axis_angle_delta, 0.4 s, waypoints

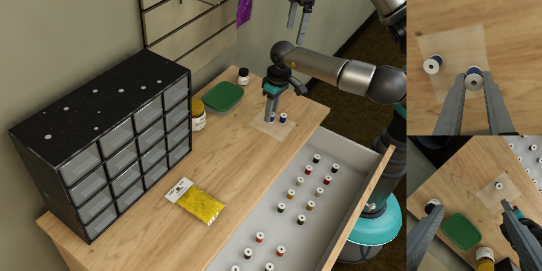R 418 -131 445, 0 0 -100, 0 100 0, 80. L 486 -20 218, 0 0 -100, 77 64 0, 22. Camera 816 771 972, -10 -69 -72, -99 13 2

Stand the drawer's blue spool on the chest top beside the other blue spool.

right position: 0.0 0.0 0.0
left position: 0.1 -1.2 -0.4; rotation: -0.85 -0.50 0.18 0.4; gripper: 1.9
